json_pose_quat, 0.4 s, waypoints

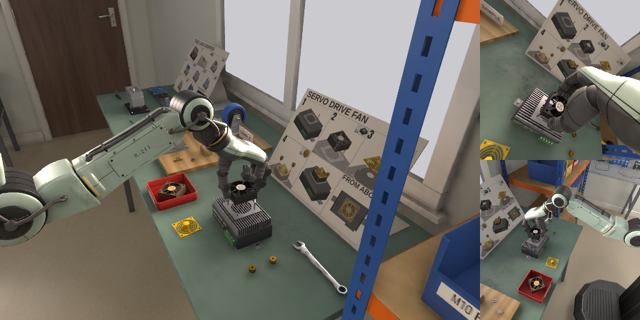R 625 -50 122, -1 -1 -100, 98 -21 -1, 55, tips 20 17 149, 31 90 150, 8 91 150, -13 52 68. Camera 185 -560 592, 56 66 -50, 76 -65 0
{"arm": {"position": [0.625, -0.050, 0.122], "rotation": [0.000, -0.777, -0.629, 0.009], "gripper": 0.055, "thumb": [0.020, 0.017, 0.149], "index": [0.031, 0.090, 0.150], "middle": [0.008, 0.091, 0.150], "ring": [-0.013, 0.052, 0.068]}}

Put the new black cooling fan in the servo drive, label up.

{"arm": {"position": [0.625, -0.050, 0.113], "rotation": [0.001, -0.778, -0.628, 0.007], "gripper": 0.040, "thumb": [0.021, 0.036, 0.147], "index": [0.030, 0.080, 0.148], "middle": [0.007, 0.081, 0.147], "ring": [-0.013, 0.051, 0.068]}}
